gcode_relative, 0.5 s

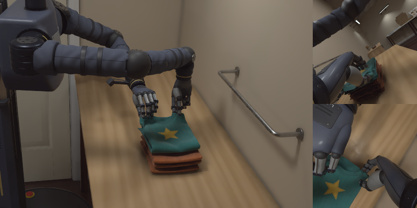R 577 -55 111, 5 -67 -74, -6 74 -67, 26, tips 15 26 124, 24 67 125, 7 67 125, -10 40 66, -21 39 59. L 441 -89 112, 18 -65 -74, -21 71 -67, 26, tips 15 -26 124, 21 -67 125, 4 -68 125, -12 -68 122, -27 -70 109. Camera 378 -1441 864, 7 89 -46, 100 -4 7

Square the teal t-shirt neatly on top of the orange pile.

T1 G91 G1 X-2.5 Y11.8 Z-0.5 A0.0 B0.0 C0.0 S25.9
T2 G91 G1 X-1.6 Y12.1 Z-0.5
